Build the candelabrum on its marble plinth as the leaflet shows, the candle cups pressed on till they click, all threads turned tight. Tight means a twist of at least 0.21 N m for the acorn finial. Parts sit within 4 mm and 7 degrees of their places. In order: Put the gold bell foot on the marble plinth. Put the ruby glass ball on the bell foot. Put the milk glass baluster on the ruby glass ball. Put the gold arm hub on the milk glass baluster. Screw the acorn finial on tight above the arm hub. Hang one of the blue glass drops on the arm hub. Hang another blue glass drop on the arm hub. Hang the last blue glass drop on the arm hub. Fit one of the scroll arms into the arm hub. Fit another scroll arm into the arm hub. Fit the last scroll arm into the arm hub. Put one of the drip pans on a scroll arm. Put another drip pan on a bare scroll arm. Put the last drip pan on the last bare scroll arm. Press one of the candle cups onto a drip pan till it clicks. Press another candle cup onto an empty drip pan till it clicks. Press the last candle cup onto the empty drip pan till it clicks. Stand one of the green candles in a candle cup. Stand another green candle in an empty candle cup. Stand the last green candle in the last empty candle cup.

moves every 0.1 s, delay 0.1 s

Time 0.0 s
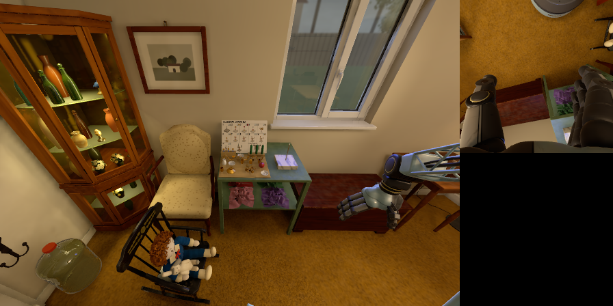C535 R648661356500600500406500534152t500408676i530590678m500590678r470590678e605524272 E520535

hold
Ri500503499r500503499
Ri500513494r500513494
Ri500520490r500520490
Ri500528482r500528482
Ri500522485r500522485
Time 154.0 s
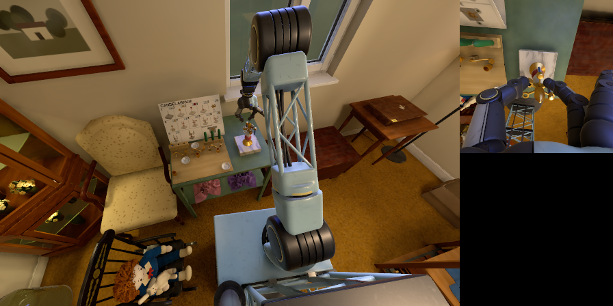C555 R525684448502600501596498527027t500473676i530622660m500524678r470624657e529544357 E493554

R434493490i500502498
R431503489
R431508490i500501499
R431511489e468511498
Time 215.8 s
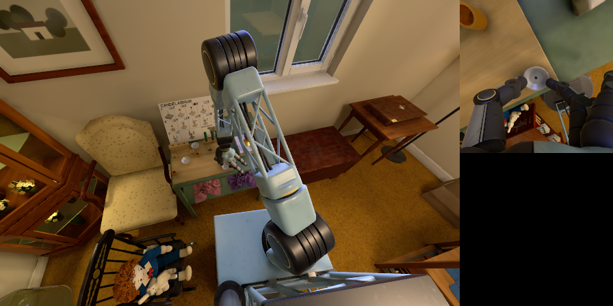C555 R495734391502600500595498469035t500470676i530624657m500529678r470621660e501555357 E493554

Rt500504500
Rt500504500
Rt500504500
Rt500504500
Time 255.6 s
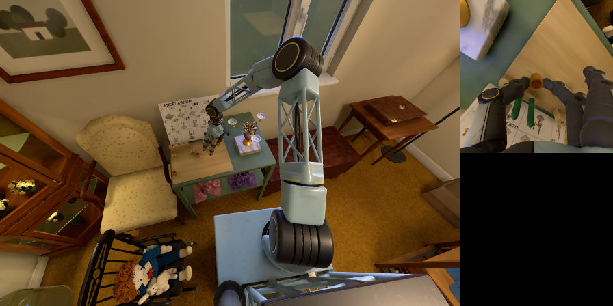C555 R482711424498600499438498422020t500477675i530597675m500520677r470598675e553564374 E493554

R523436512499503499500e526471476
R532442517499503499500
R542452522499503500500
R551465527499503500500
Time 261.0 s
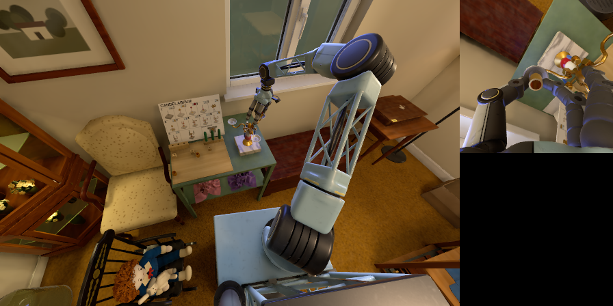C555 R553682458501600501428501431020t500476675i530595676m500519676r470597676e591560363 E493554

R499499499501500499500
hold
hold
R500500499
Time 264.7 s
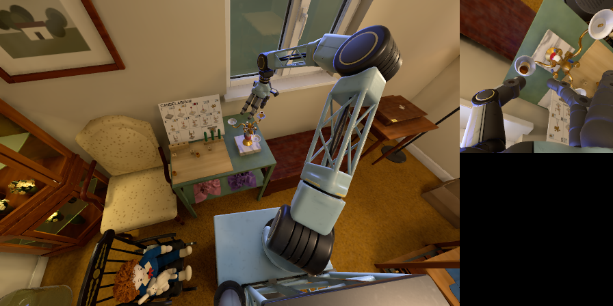C555 R545669455498600497428496431041t500467676i530624658m500531678r470622660e590556360 E493554

R439505474e475489501
R440509474500500500500i500501499e473492503
R441511474e473495504
R441514474e472497506
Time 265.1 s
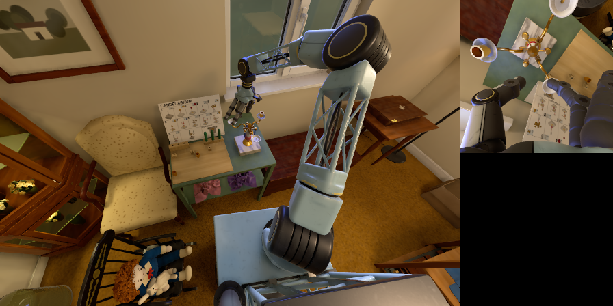C555 R521671445498600498428497431041t500467676i530623659m500531678r470622659e580551360 E493554

R441515474e471499508
R441517474e470501509
R442518475e468503509
R442520475e466505509
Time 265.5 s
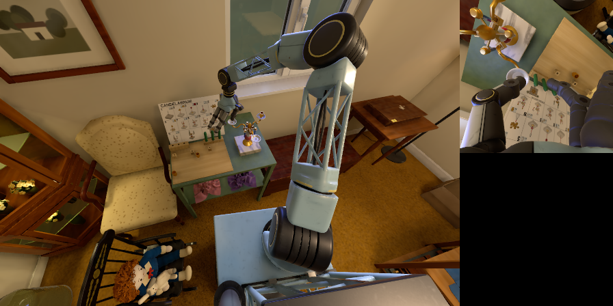C555 R497678434498600497428497431041t500467676i530623658m500531678r470622659e568550363 E493554

R443522475501500500500e465508510
R444525476
R445527476
R447531477
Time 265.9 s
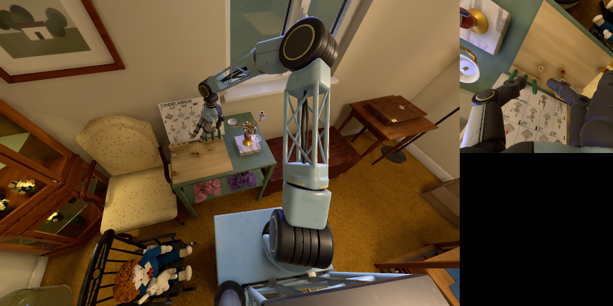C555 R474687425499600498428498431041t500467676i530623658m500531678r470622660e553553367 E493554

R449535477500500501500
R454541480
R459546482
R468550486
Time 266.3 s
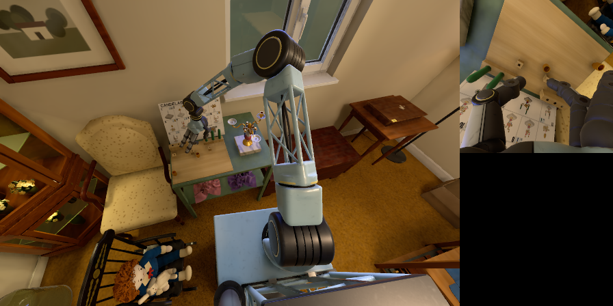C555 R454702416498600498427497431041t500467676i530623658m500531678r470622660e537561372 E493554

R478550490
R488543495e482526511
R495531498e491519508
R499517500e497511505
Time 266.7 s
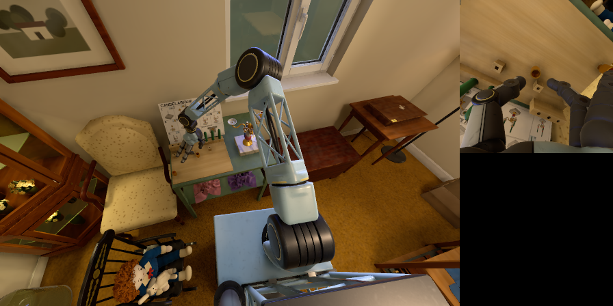C555 R446721412498600498428497431041t500467676i530623658m500531678r470622660e525573377 E493554

R501508500
R501503500
R501502500
hold
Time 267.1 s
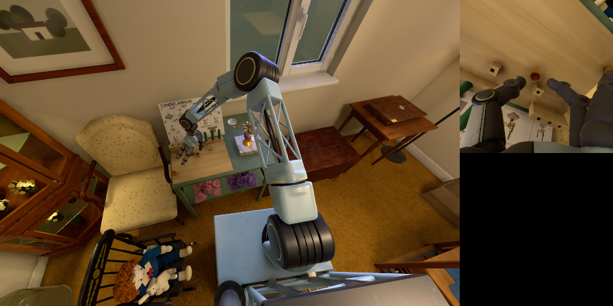C555 R445725412498600498428497431041t500467676i530623658m500531678r470622660e523576378 E493554

R500500500
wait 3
R500509501
R500517501501500500500t500501500m500499500r500503497
R500522500t500505500m500495500
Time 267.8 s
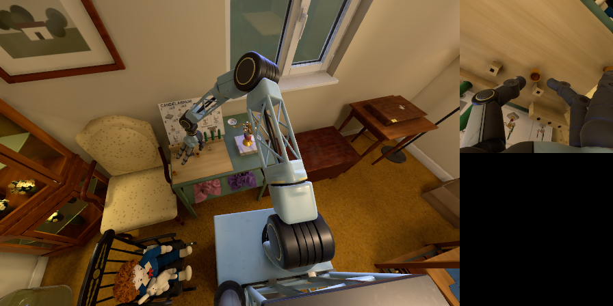C555 R445726413498600498428497431041t500467676i530623658m500531678r470622660e523577379 E493554

R500518500t500508500m500492500
R501511499
R500504500t500505499i500500499m500492498r500502498
Rt500500501i500501499m500499500r500504497
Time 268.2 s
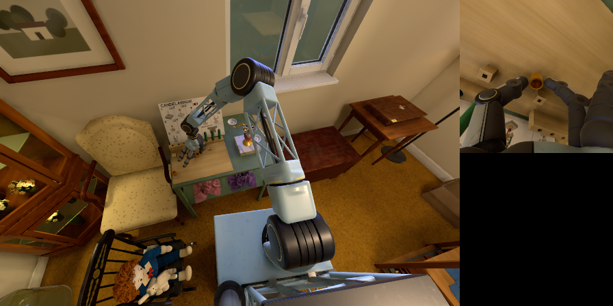C555 R445733413498600499428498431029t500473676i530623658m500525678r470621660e521581380 E493554

Rt500503500i500502498m500498500
Rt500505499i500503497m500493499r500503497
Rt500514495i500499500m500480493r500497502
Rt500520492i500495504m500469486r500493506
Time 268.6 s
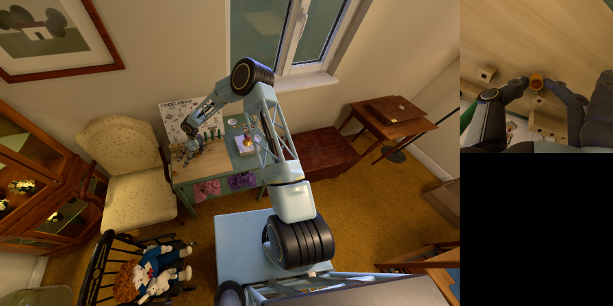C555 R445733413498600499428498431024t500475676i530621660m500522678r470624658e520581380 E493554

Rt500521492i500493505m500470486r500492506
Rt500521492i500495504m500469486r500492506
Ri500496502r500492506
Ri500499501r500492505
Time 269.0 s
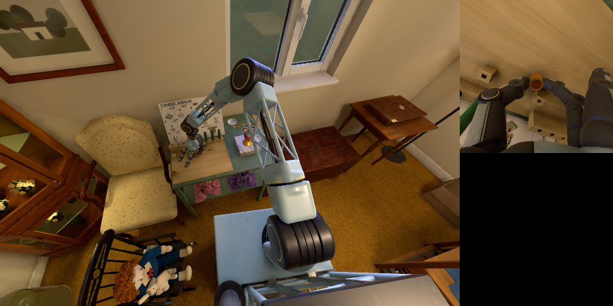C555 R445733413498600499428498431020t500477675i530610669m500520677r470615664e520581380 E493554

Rr500492505
Ri500495503m500470486r500492505
R501495500t500520492i500498501r500492505
R501488500r500492505
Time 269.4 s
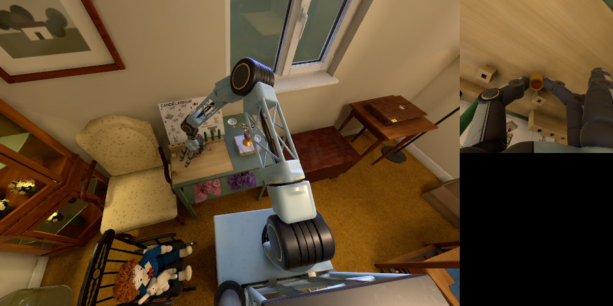C555 R445733413498600499428498431020t500477675i530608670m500520677r470606670e520581380 E493554

R508478500
R518469499
R532462500
R542458500
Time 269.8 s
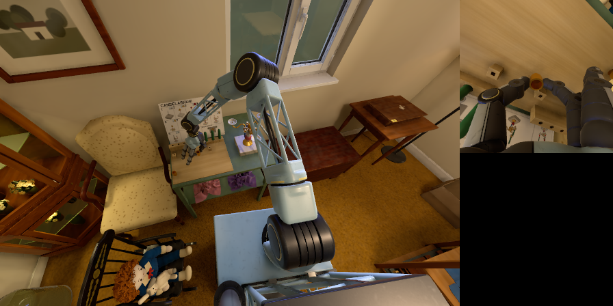C555 R449726413498600499428498431020t500477675i530603674m500520677r470599675e525575378 E493554

R549459500e547466486
R552461499
R554463499
R555463499498500499500
